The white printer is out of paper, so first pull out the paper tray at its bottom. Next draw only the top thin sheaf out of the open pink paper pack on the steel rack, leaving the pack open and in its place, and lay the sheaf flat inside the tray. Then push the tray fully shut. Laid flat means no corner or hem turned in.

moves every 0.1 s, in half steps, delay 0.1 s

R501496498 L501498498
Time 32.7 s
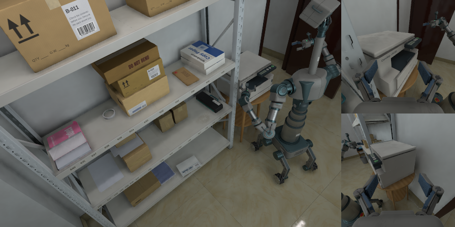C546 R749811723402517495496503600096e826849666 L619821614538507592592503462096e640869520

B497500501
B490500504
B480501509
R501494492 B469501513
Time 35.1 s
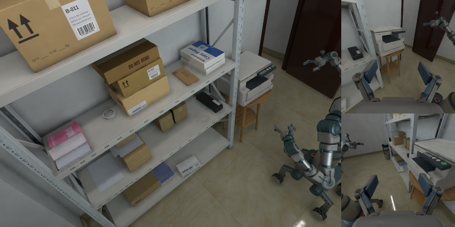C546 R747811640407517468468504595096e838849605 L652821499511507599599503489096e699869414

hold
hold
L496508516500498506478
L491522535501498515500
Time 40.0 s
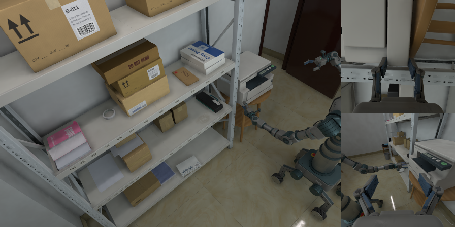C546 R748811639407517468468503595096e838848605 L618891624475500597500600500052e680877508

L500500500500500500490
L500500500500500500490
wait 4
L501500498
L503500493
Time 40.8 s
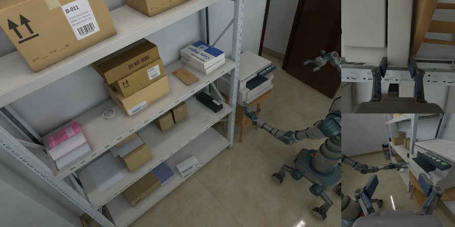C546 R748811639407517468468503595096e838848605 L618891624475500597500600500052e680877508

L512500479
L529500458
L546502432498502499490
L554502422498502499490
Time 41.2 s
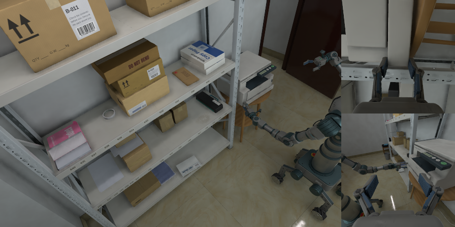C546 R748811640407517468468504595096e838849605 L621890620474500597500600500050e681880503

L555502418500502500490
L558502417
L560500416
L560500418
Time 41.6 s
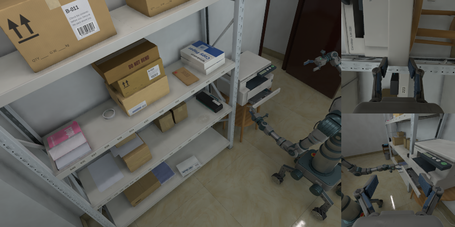C546 R748811639407517468468503595096e838848605 L632890604474500597500600500050e686887482

L560500418
L560500418
L560500418
L559500420499502497500
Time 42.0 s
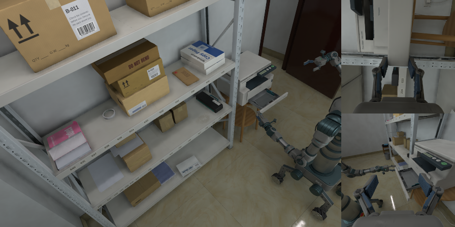C546 R748811639407517468468503595096e838849605 L643890586474500597500600500050e695890463

L560498418
L560498418
L558498424
L553498430
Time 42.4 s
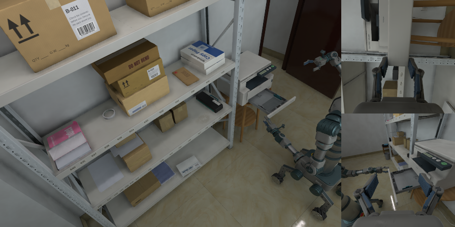C546 R748811639407517468468503595096e838849605 L655890569474500597500600500050e703887444

L543498446
L528498466
L515498484
L508498495
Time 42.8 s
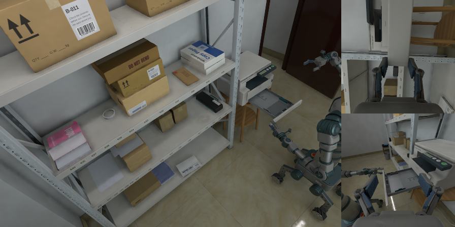C546 R748811639407517468468503595096e838848605 L663890557474500597500600500050e713883434

hold
L507498498500502500500
hold
hold
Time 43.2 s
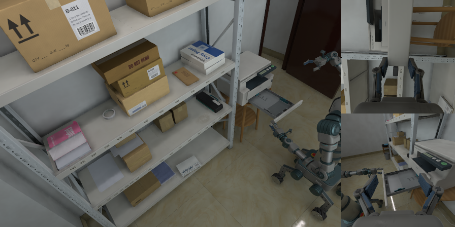C546 R748811639407517468468503595096e838848605 L663890557474500597500600500050e714883433

L504498500
L501498498500500500500
hold
hold
hold
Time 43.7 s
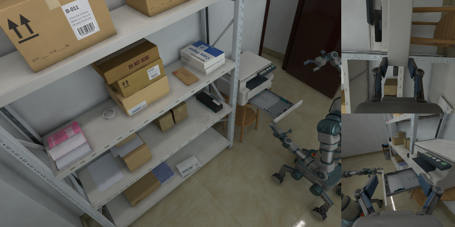C546 R748811639407517468468503595096e838848605 L663890557474501597500600499050e714883433

hold
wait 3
R486492492501506496460 L499498497500500500524
R468488488501512492460
R453484484501518486460
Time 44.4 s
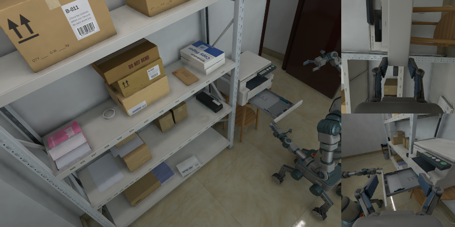C546 R746810639406519471471504596092e838848605 L663890557474501597500600499055e714883433

R441482481501522481460
R434480477504526480460 L493498491
R434480477504528480460 L485498483501502498500
R433478478502528479469 L473494475
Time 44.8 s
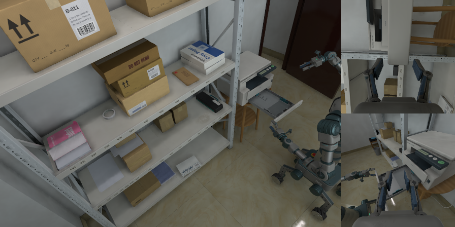C546 R733808635406532487488505599022e837842609 L662890556474501597500600499074e714883433

R435480479501526481500e449466532 L465488474
R443482480502522484500 L471468487
R455486483501518486500 L482448502e428484476
R459484484502516488500 L489434511502502501460e472502506
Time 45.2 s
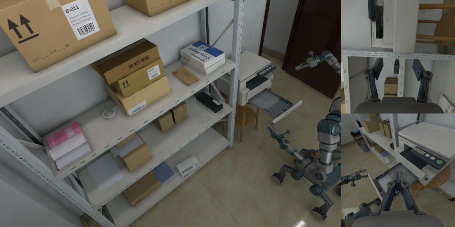C546 R720804631410544503506504600000e828834616 L656886553475501597501600499074e708881429

R453484484501520486500 L495420519502500501460e538532556
R445482481502524484500 L498410527498498499460e569546593
R449482482502522484500 L507412537494494498464e580546625
R463484486502516488500 L522418547491488496500e586534649
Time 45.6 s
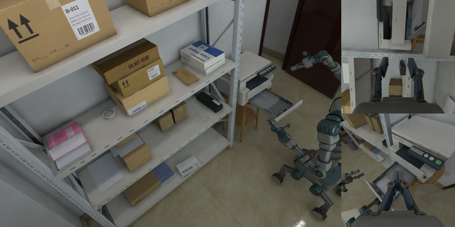C546 R709801628418554517521502598000e814827621 L655869558474502597501600499040e712885439

R482490491502508494500 L532424555487486495500
L537424559487486495500e549506644
R501498498500500500500 L539424560487486495500e516498620
L537424559488486493500e490494610
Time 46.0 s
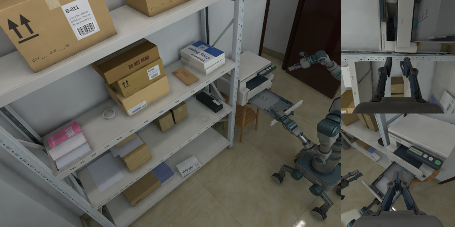C546 R705800627421557522527500596000e807822622 L662852571466511593505599490031e728890470

R500496496 L536424557488486493500e472490609
L536426557487486495500e459486611
L537426559487486495500e446476612
L537424559488488493500e435464617
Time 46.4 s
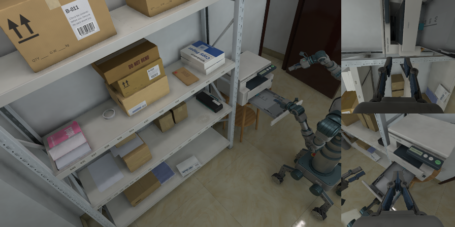C546 R705800627421557522527500596000e806822622 L671836585457522587511598481031e724888494

L536426557488488493500e429452616
L536426557488488493500e428438614
L531436548490490494500e440436593
L523450535493492497500e456446569
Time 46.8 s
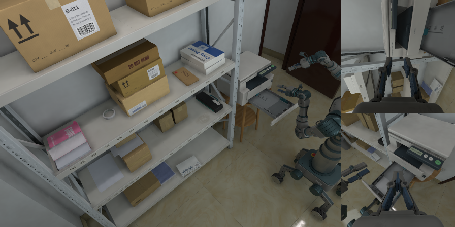C546 R705800627421557522527500596000e806822622 L678820598449531580518595474031e710878519

L513472516496496499500e477470538
L505488504e490488513
hold
hold
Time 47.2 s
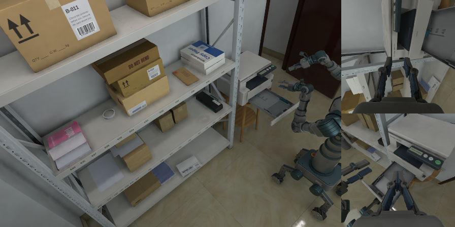C546 R705800627421557522526500596000e806822622 L681816602447534578520594472031e704870528

hold
hold
hold
R500494496 L498496493
hold
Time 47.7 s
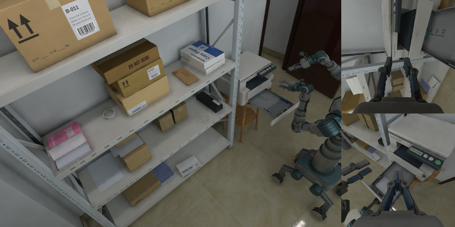C546 R705800627421557522526500596000e806822622 L681816601447534578519594472031e704870528

L500496496
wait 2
R500496496 L499494497
R500490496e501496498 L499488497e485490501
R500480496e501484496 L501480496e469480497
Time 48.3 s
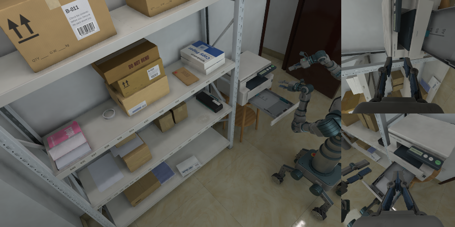C546 R705800627421557522526500596000e806822622 L681815601447534578519594472031e704870528

R500470496e504474495 L501472496e472470495
R500464494e504468495 L500466496e487466495
R501458496e504460495 L500458496e496460494
R501450496e502454494 L501450496e500454496
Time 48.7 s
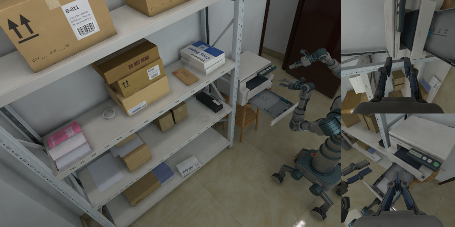C546 R705794626421557522526500596000e807816621 L681810601447534578519594472031e699864528

R500444496e502450494 L500446496e502450501
R500448496e501452496 L499448497e500452500
R499452497e502456494 L499452497e499454497
R499456497e502460494 L499456497e500458494
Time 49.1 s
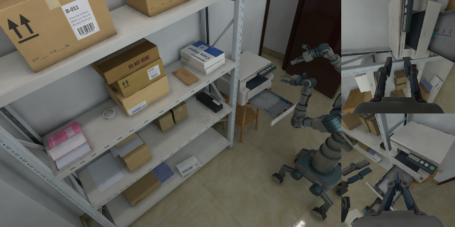C546 R706783626421557522527500596000e807805620 L681799601447534578519594472031e699853528

R499456497e504460495 L500456496e500458494
R499456497e504458495 L501454496e500456496
R499454497e504458495 L501454498e500456496
R500454496e501458496 L499456497e500456496
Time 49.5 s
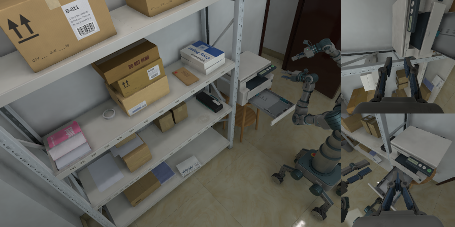C546 R705774626421557522526500596000e808795619 L681790601447534578519594472031e699843527

R500456496e503458497 L499456497e500458496
R500456496e501460496 L499456497e500458496
R499452497e501458496 L499454497e499456497
R499456497e501458496 L500456496e500458496
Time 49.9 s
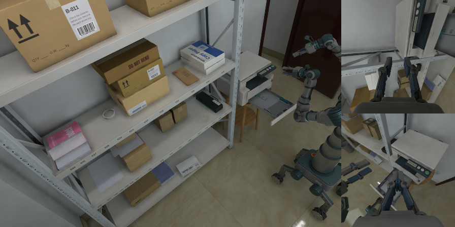C546 R705765626421557522526500596000e808785618 L681781601447534578519594472031e699834526

R499456497e503458497 L500456496e499458497
R499458497e501460498 L499456497e499458497
R499456497e501460498 L499456497e501458498
R500454496e501458498 L499454497e500456500
